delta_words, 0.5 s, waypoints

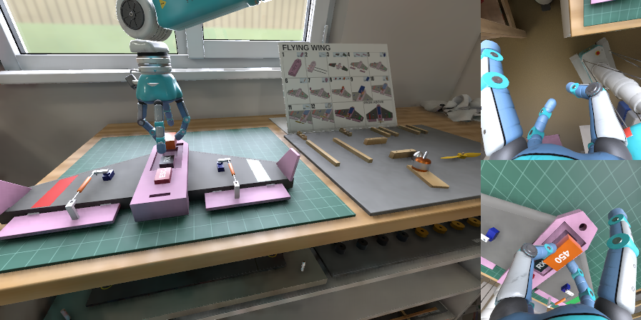R -161 159 420, 0 100 -1, 98 0 20, 26, tips 0 -18 123, 85 0 116, 0 21 123, -86 0 117. L -393 37 22, 0 100 0, 65 0 76, 26, tips 0 20 123, 96 0 108, 0 -19 123, -93 0 111. Base. Head -36 28. Camera 233, 0 46 89, 100 0 0

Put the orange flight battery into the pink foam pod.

R right 1 down 8 near 1 tipaway 0 close 15t500505498i500500500m500494498r500500499 L right 0 close 1t500500500i500500500m500500500r497500497 B500500500 E501500
